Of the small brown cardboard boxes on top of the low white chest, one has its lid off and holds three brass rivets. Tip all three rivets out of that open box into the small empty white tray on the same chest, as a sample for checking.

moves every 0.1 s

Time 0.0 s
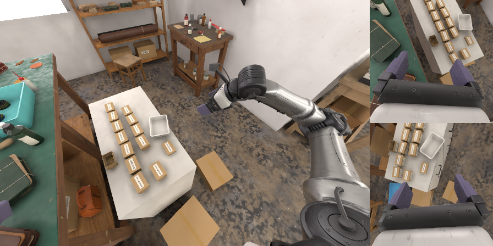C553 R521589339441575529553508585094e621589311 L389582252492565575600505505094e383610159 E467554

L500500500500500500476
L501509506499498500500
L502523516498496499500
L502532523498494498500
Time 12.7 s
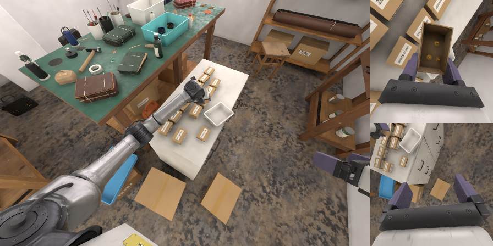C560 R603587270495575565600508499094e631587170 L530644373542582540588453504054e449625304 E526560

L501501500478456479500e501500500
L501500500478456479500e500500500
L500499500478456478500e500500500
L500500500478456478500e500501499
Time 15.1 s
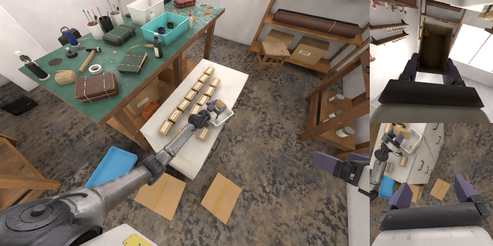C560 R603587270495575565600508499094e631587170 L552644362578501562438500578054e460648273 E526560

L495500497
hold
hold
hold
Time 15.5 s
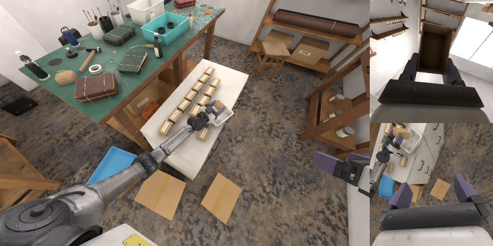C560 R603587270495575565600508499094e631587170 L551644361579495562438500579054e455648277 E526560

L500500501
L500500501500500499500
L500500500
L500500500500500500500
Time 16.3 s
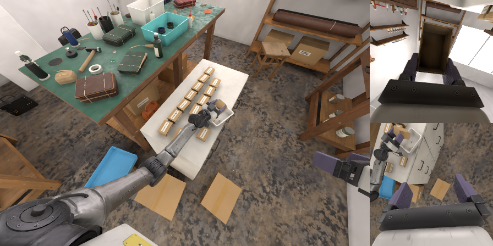C560 R604587270495575565600508499094e631587170 L553644362579508561439500579054e466647271 E526560

L505501508489499514500
L503501507489500515500
L500500507490500515500
L497498507491501514500e491491525
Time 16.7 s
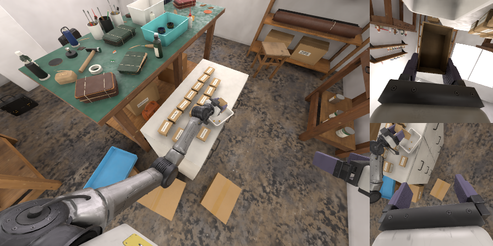C560 R603587270495575565600508499094e631587170 L555644365574534558438499579054e478642270 E526560

L491500507492501514500e471493538
L482503509493501516500e474492533
L478502507493502516500e483491525
L476500506493502516500e487491520
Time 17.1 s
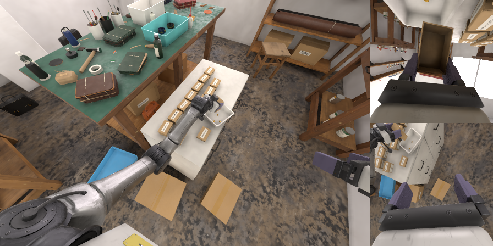C560 R603587270495575565600508499094e631587170 L549645369564556552441494580054e468639283 E526560

L473500506494502516500e485490521
L471499508494503516500e484489522
L470500508494503516500e486489520
L471499507494503516500
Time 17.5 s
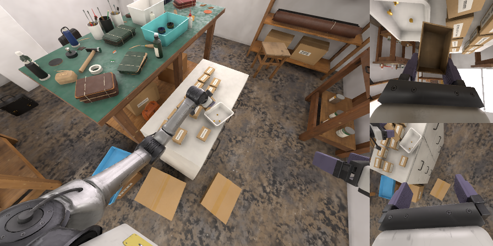C560 R603587270495575565600508499094e631587170 L536644372550575544446487583054e462634292 E526560

L479500504501512518500
L490500502513528520500
L498500501520540521500e475486520
L500500500522543521500
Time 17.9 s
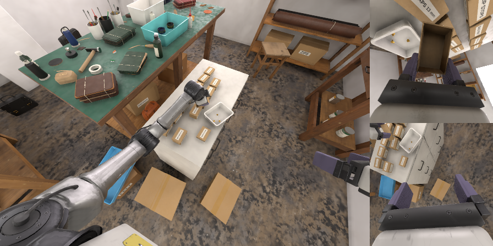C560 R603587270495575565600508499094e631587170 L531645373541582540486462592054e454629300 E526560

L499500501522544521500e478484518
L501500499522545521500
L500500500522544521500
L500499500522544521500
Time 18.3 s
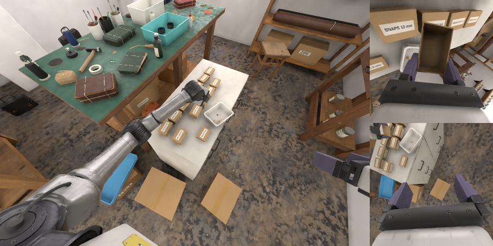C560 R603587270495575565600508499094e631587170 L530645373542582540556442560054e446622307 E526560

L500499500523544521500
L500500500523544521500
L500500500522544522500
L500500500522544522500
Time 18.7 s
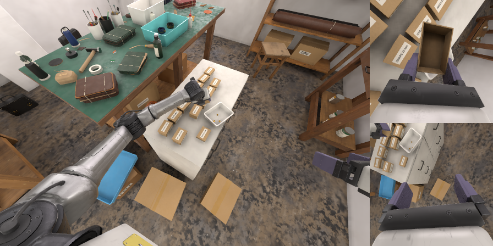C560 R603587270495575565600508499094e631587170 L530645373542582540591459490054e442615312 E526560

L500499500522544521500
L500500500522544521500
L489502504517533517500
L470506510508513508500
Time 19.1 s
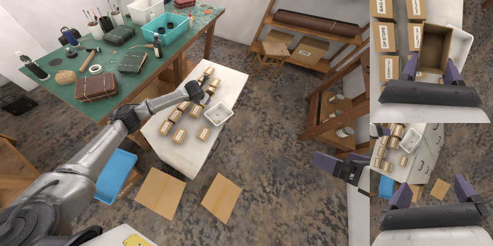C560 R604587270495575565600508499094e631587170 L529645374541582540572497431054e438609316 E526560

L455509514502498502500
L450511516500494500500
L451510517499494500500
L451510517499493500500
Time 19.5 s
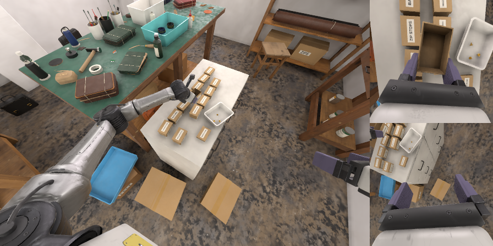C560 R603587270495575565600508499094e631587170 L511649380538582543575500434054e423610315 E526560

L451510516500493500500
L450511516500494500500
L451511516500494500500
L453513515500494500500
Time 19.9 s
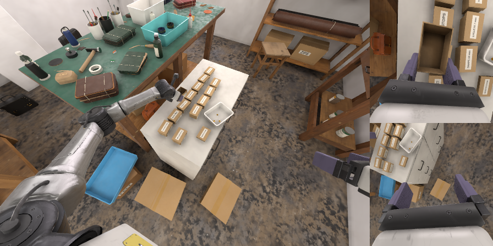C560 R603587270495575565600508499094e631587170 L487654388533582547582499443054e410610312 E526560

L460518513500495500500
L469527510500496500500
L482532506500497500500
L492534502
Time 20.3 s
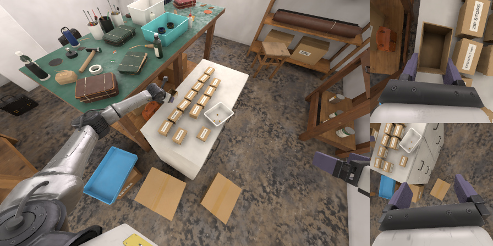C560 R603587270495575565600508499094e631587170 L473665392530582548585499448054e406612309 E526560

L498529501
L500522500
L500513500
L500507500
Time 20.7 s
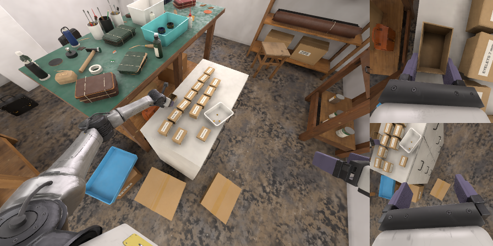C560 R603587270495575565600508499094e631587170 L472675392530582548585499448054e409616308 E526560

hold
L499502500
hold
hold
L500502500500500500516
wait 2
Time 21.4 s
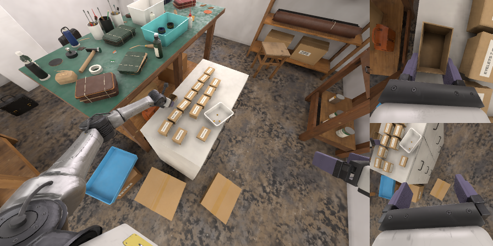C560 R603587270495575565600508499094e631587170 L472675392530582549585500448056e409616308 E526560

hold
hold
hold
L499492500
